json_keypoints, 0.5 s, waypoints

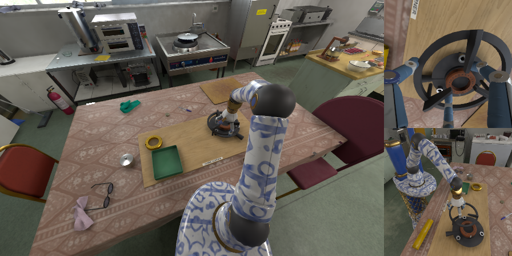R 582 -22 160, 8 2 -100, 94 32 8, 99, tips 0 -68 146, 45 28 147, -44 27 147. Base. Camera 18 157 795, 64 5 -77, 8 -100 0
{"arm": {"points": [572.7, -25.0, 279.3, 526.4, -41.2, 154.7, 638.5, -3.3, 164.7], "thumb": [0.0, -67.6, 145.8], "index": [44.7, 27.6, 147.2], "middle": [-44.3, 27.3, 147.3]}, "base": [0.0, 0.0, 0.000]}

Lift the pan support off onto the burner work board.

{"arm": {"points": [464.2, 37.2, 278.0, 422.9, 22.7, 154.8, 520.9, 55.9, 161.7], "thumb": [0.0, -36.9, 145.7], "index": [28.9, 4.4, 142.2], "middle": [-28.3, 5.1, 142.3]}}
